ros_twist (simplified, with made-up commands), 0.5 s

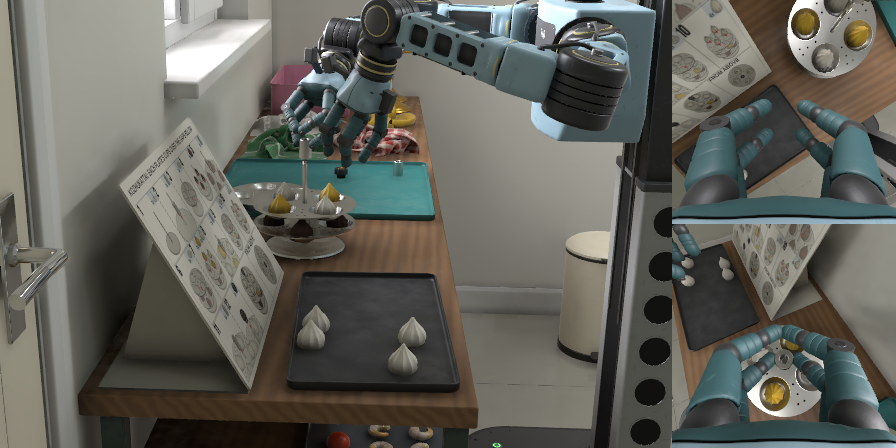R 543 141 209, 31 66 -68, 91 -42 0, 0, tips 18 -8 128, 19 5 127, -19 16 131, -19 -16 131. L 459 309 221, 28 -20 -94, -57 -82 0, 26, tips 18 21 130, 19 -21 131, -19 -21 131, -19 21 131. Base. Camera 400 1782 564, 5 -95 -30, -100 -5 1

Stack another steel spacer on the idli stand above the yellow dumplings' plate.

right_twist: {linear: {x: 0.002, y: 0.001, z: -0.112}, angular: {x: 0.00, y: 0.00, z: 0.00}}
right_gripper: {position: 0.000}
right_thumb: {thumb_x: 0.000, thumb_y: 0.000, thumb_z: 0.000}
right_index: {index_x: 0.000, index_y: 0.000, index_z: 0.000}
right_middle: {middle_x: 0.000, middle_y: 0.000, middle_z: 0.000}
right_ring: {ring_x: 0.000, ring_y: 0.000, ring_z: 0.000}
left_twist: {linear: {x: 0.000, y: 0.000, z: 0.000}, angular: {x: 0.00, y: 0.00, z: 0.00}}
left_gripper: {position: 0.026}
left_thumb: {thumb_x: 0.000, thumb_y: 0.000, thumb_z: 0.000}
left_index: {index_x: 0.000, index_y: 0.000, index_z: 0.000}
left_middle: {middle_x: 0.000, middle_y: 0.000, middle_z: 0.000}
left_ring: {ring_x: 0.000, ring_y: 0.000, ring_z: 0.000}
cmd_vel: {linear: {x: 0.000, y: 0.000}, angular: {z: 0.000}}
